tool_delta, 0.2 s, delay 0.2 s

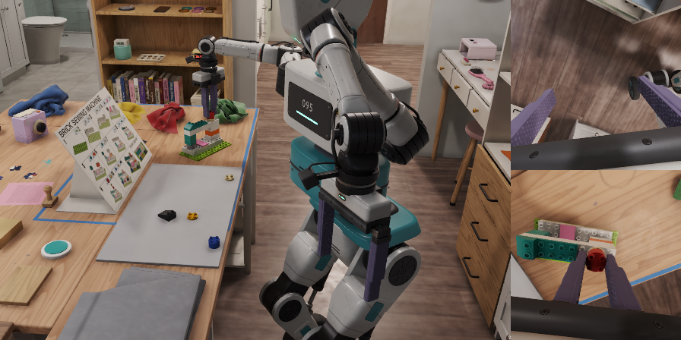R -169 726 1910, 0 100 0, 61 0 79, 30. L 163 574 748, 0 100 0, -45 0 89, 128. Base. Camera 861, 0 45 89, 100 -1 0

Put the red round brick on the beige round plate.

R500500511500500500470
